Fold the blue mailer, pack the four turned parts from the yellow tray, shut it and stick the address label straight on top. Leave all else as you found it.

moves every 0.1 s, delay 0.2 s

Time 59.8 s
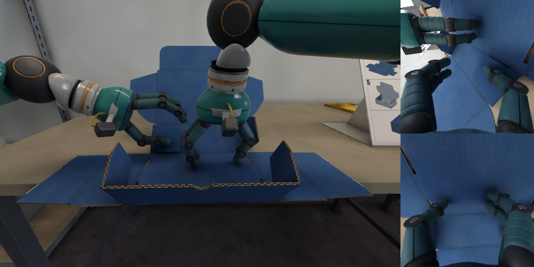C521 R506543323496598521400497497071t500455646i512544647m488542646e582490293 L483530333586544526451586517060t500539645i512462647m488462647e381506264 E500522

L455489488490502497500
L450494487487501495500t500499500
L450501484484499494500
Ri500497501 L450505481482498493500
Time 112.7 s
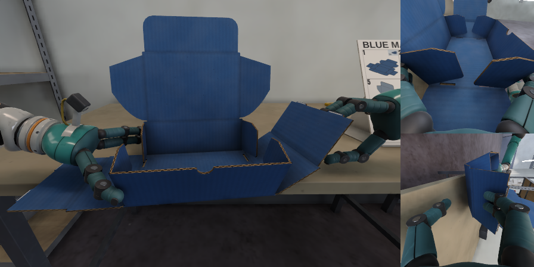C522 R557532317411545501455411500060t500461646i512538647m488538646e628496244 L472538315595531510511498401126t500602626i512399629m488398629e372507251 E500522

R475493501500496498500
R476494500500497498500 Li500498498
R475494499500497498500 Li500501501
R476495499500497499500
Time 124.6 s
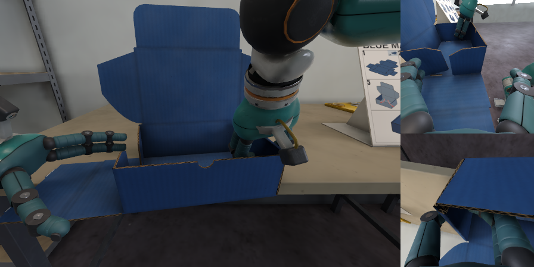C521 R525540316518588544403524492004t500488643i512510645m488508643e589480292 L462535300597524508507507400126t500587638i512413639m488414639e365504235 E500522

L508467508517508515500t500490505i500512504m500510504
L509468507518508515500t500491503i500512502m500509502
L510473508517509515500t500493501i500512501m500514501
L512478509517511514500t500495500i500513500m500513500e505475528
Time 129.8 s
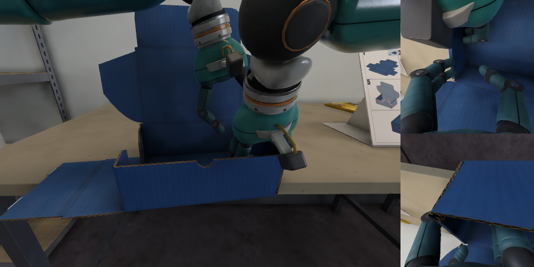C521 R525541316518588544403524492006t500486645i512511646m488507642e589481292 L517526325533594510406534490044t500531645i512470647m488471647e425480300 E500522

Rm500495499 L496509500
L496511500
L496513499
R502504500 L497514499i500504501
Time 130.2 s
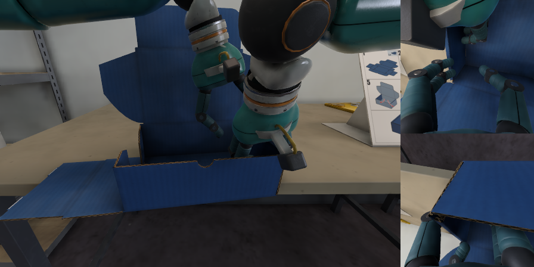C521 R525541316518588544403524492006t500486645i512511646m488508643e589481292 L516527325534593510407535490045t500531645i512467646m488471647e424481299 E500522

L499508500i500503501
L498505500
L498504500
Li500499500
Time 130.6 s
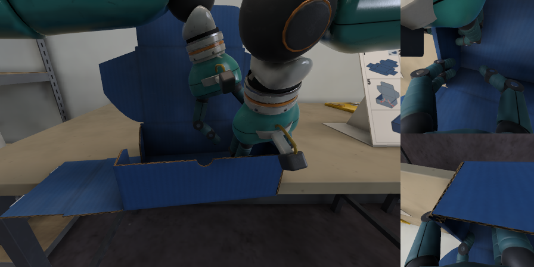C522 R525542316518588544403524492006t500486645i512511646m488508643e589481292 L514531325533594510407534490043t500531645i512471647m488471647e423483299 E500522

hold
hold
L501490501e500491502
L502482501
L504482501
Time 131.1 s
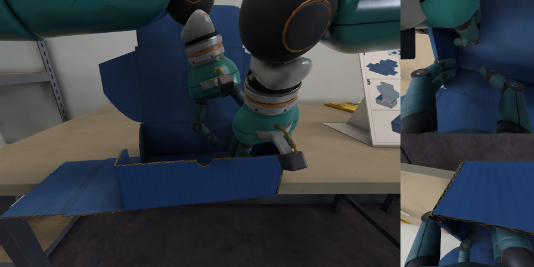C521 R525542316518588544403524492006t500486645i512511646m488508643e589481291 L514532325533594510406534490043t500531645i512471647m488471647e423484298 E500522

L507488501
L507496501
L506501501
L503503501
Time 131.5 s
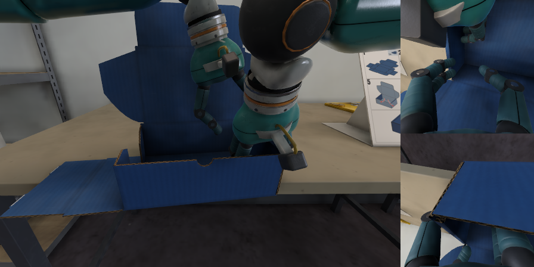C521 R525541316518588544403524492006t500486645i512511646m488508643e589481292 L516525325533594510406534490043t500531645i512470647m488471647e424479300 E500522

L501503501
L500503500
hold
hold
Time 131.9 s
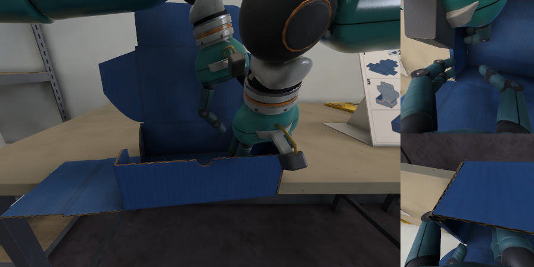C521 R525541316518588544403524492006t500486645i512511646m488508643e589481292 L517526325533594510406534490043t500531645i512470647m488471647e426479300 E500522

hold
L500503500
L499505500i500500499
L498507500
L498509500
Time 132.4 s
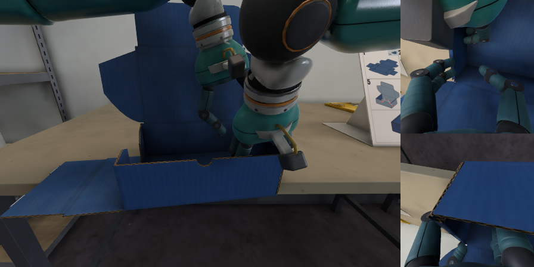C521 R525542316518588544403524492006t500486645i512511646m488508643e589481292 L517526325533594510407534490044t500531645i512470647m488471647e426480300 E500522

L497511500
L496512500i500503501
L496514499
L496515499i500506502
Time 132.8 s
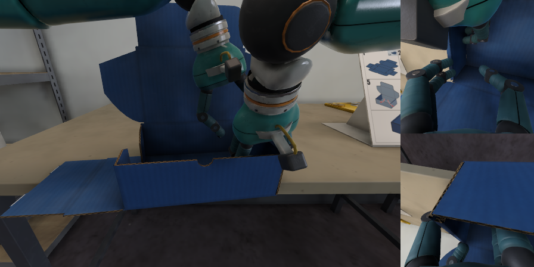C521 R525542316518588544403524493006t500486645i512511646m488508643e589481292 L517527325535593510407536490046t500531645i512466645m488471647e425481300 E500522

Rt500508497i500497499m500494498 L497517499i500509502
L497517499i500511502
Li500514502
L498517500i500516501
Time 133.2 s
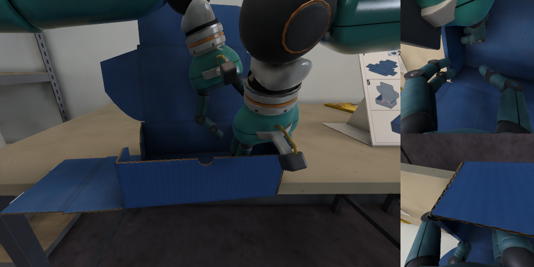C521 R525542316519588544403524493006t500486645i512511646m488508643e589481292 L516528325537592510408538490048t500531645i512462646m488471647e423482299 E500522

Li500518501
Li500520500
Li500521500
Li500522499
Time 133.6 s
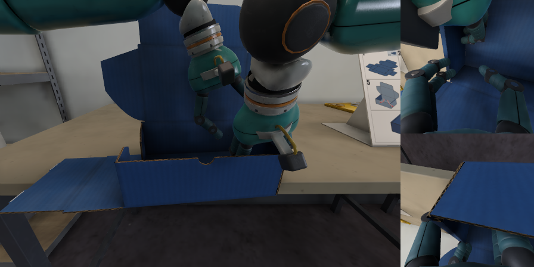C521 R525542316519588544403524493006t500486645i512511646m488508643e589481292 L516527325538592510408539490048t500531645i512462647m488471647e422482299 E500522

Rt500506498m500495499 Li500523499
Rt500502500i500499500m500498500 Li500523499
Rt500499500i500501500m500501500 Li500524498
Rt500498500i500502500m500502500 Li500525498
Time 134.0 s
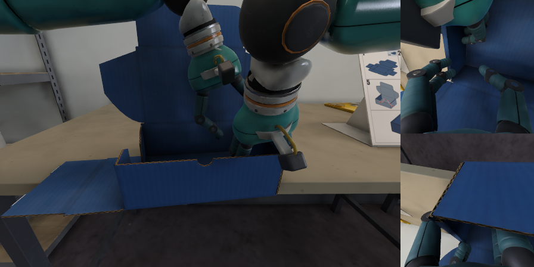C521 R525542316518588544403524493006t500486645i512511646m488508644e589481292 L516527326538592510409539491047t500531645i512464647m488471647e422482299 E500522

Rt500497500i500504500m500503500 Li500525497
Rt500496500i500506501m500504500 Li500526497
Rt500494500i500511501m500509501 Li500526496
Ri500513502m500508502 Li500527496
Ri500514502m500507502 Li500527495
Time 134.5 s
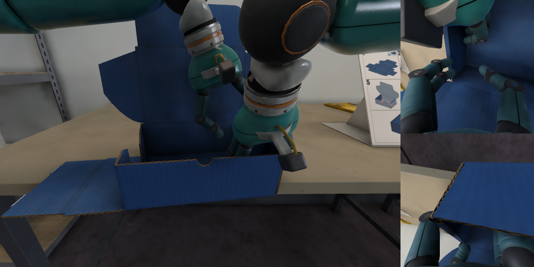C521 R525542316519588544403524493013t500482645i512512645m488512644e589481292 L516527326538592510409539491046t500531645i512466647m488471647e422482299 E500522

Rt500498500i500514503m500504502 Li500527495
Ri500514503 Li500528495
Ri500514503
Ri500514504m500501500 Li500528495
Ri500514504
Ri500515504 L496518499i500529494
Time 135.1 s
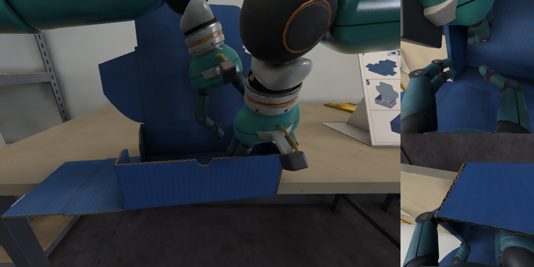C521 R526542316519588544403524493025t500477645i512518644m488521647e589481292 L516527326538592510409539490045t500531645i512467647m488471647e422482299 E500522

R499502501 L498514500
Ri500516504 L500508500i500529494
R500501501i500516504 L501503500i500528494
Ri500516504 L501498501
R499501500i500515504 L504486501i500489502
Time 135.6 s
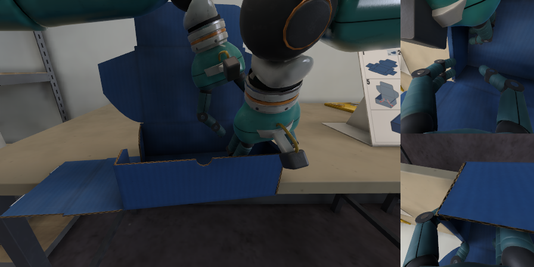C521 R526541316519588544403524493026t500477645i512520645m488521646e589481292 L516527325535593510407536490037t500531645i512483645m488471647e423481299 E500522

Ri500513504 L502487500i500478505m500499500
Ri500511503 L500492500i500478504
Ri500509502 L500498501
Ri500508502
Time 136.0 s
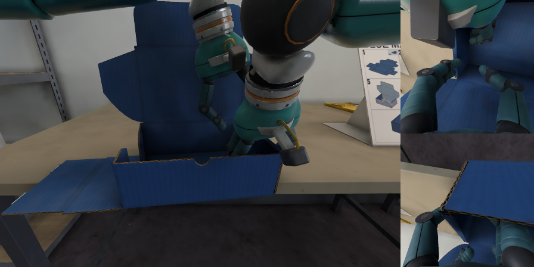C521 R526540316518588544403524493029t500477645i512526648m488521646e589481292 L517523325533594510406534490039t500531645i512479646m488470647e426479300 E500522

Ri500507502
Ri500506502 L500501500
Ri500505502
R501504500t500491500i500515500m500509500 L494494499t500508500i500491500m500492500
R501502500t500484500i500525499m500517500 L484482496499500499500
